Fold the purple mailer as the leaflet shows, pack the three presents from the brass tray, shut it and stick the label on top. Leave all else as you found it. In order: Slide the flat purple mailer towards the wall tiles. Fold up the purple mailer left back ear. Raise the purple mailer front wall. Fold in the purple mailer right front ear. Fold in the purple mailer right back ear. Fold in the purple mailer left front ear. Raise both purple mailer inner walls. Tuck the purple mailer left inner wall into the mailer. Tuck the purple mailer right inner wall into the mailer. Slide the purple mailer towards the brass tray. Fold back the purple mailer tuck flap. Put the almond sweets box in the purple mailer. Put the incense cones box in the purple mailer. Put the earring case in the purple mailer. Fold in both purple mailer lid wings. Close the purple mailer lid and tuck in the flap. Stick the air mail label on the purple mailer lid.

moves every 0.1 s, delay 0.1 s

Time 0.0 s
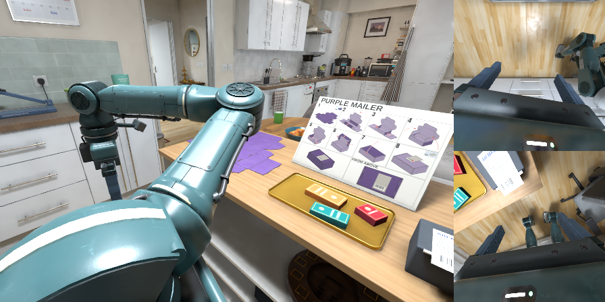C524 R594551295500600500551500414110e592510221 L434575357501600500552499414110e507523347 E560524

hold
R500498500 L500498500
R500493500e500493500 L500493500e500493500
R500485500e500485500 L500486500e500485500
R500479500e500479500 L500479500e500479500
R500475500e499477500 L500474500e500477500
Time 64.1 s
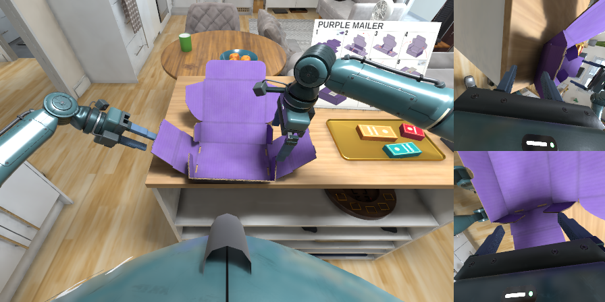C549 R536602348489599509504492600110e603553299 L447611355574566515567426497050e390577273 E500549

R497518502507501500500
R497517509506502500500
R498509519504503500500 L502499500500499500505
R499510524505504499500 L512490500501498500500e497496500
R501512523507503499500 L524481499502497500507e496495500
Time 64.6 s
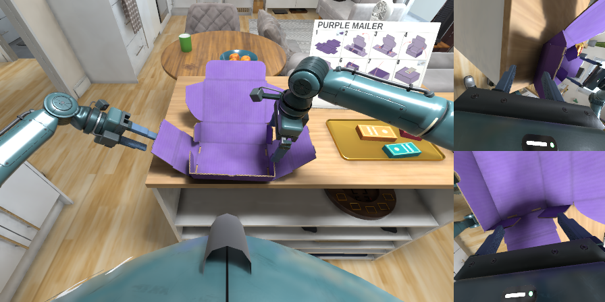C549 R535607353489598517507483598109e602556299 L448610355574566516567426498055e390577273 E500549

R501510514506502499500 L532479498503497500500e499497502
R501508504502501500500 L536484498503497500506
R500509500495500500500 L538490498503497500500
R500510499490500501485 L536494499503497500500
R500508496 L523498499502498499500
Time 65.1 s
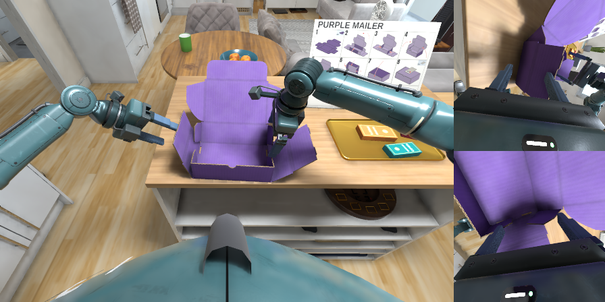C549 R535610358489598518509483598109e599556301 L466602354572565524567426498066e390576275 E500549

R499505494500499500475 L509499500501499499500
R499505492502498499500
R498506491501497499480
R498507491498496500500
R499507491496496500482
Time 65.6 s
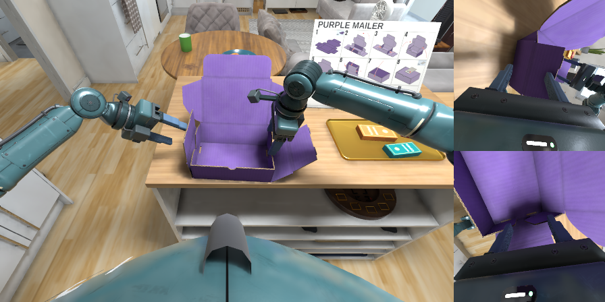C549 R534610355489598517506484598067e600557301 L470601354572564526567425498066e392577276 E500549

R500508490492498500500
R500509492489499500482
R500510494489500501500
R500510497492500501500
R501509498495500500500
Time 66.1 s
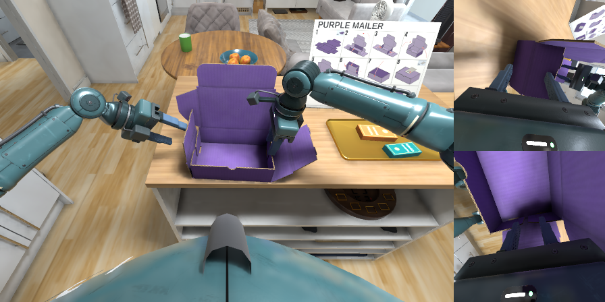C549 R534612352487599504503496600039e598558301 L469601354572564526567425498066e392577276 E500549

hold
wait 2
L501501501
L501502501
hold
hold
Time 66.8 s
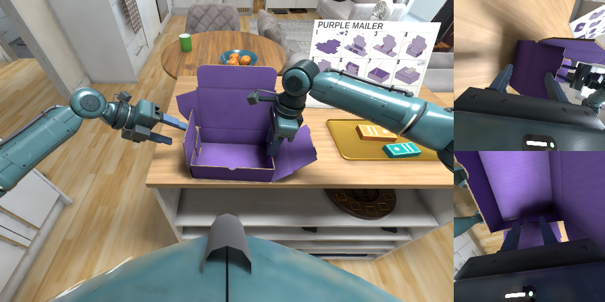C549 R534612352487599502503498600039e597558302 L470601354572564526567425498066e392577276 E500549

L501501501
hold
hold
R502510499
R502511499
R502512499
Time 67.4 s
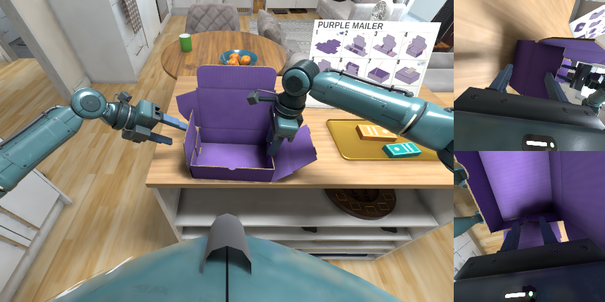C549 R534612352487599502503498600039e597558302 L470601354573564526566425498066e392577276 E500549

hold
hold
R502512499
L506503501501500501505
R502511499 L515506501503499500500
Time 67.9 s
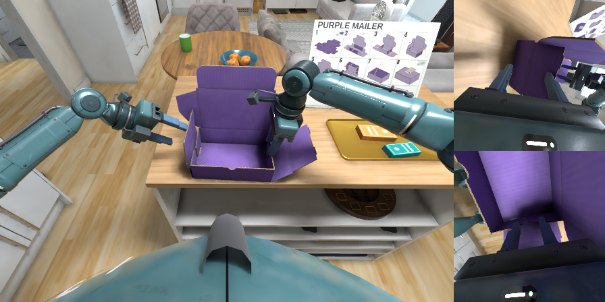C549 R534612352487599503503498600038e597558302 L470601354572564526567425498067e392577276 E500549

L523509500503498500500
L524512499503497500500
L524512499504496506489
L521511499506496517500
L517511501507496525488
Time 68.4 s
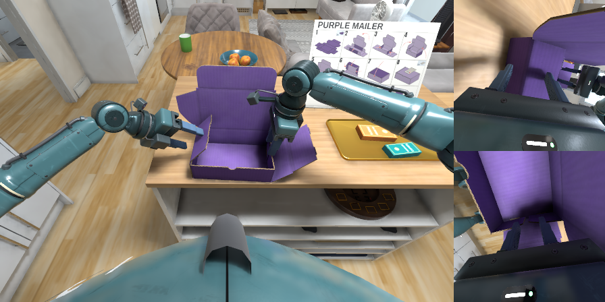C549 R534612352487599503503498600039e598558302 L481605354567566535571430496062e395581277 E500549

L511513504508497528500
L505515506508497529496
L502516507508497530500
L500518509509498530491
L498520509509499530500
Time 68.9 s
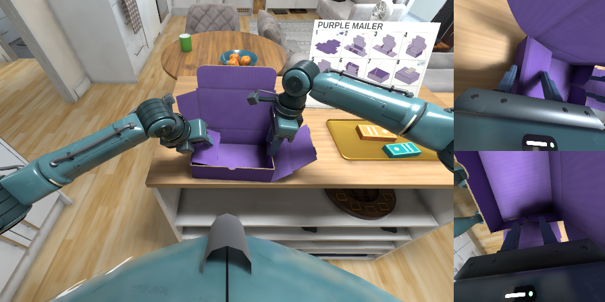C549 R534612352487599503503498600039e597558302 L485612355526583549596474494047e406579289 E500549

L496521506507500527494e525498516
L491520502504500524497e519497512
L489515500502500518488
L491508500500500509500
L494503501499499500474
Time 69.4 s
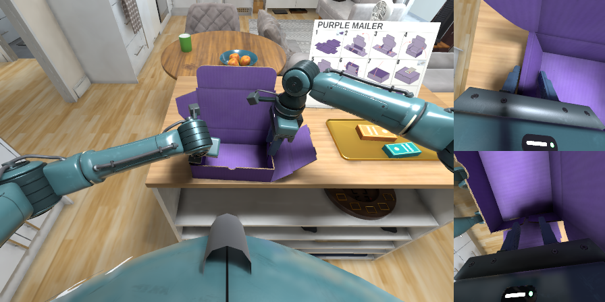C549 R534612352487599503503498600039e597558302 L482620356491582557599515494035e417578296 E500549

L496500501499499493500
L500500501499500489490
L501500501499500488492
L501500501499500491493
L500501501500500496495
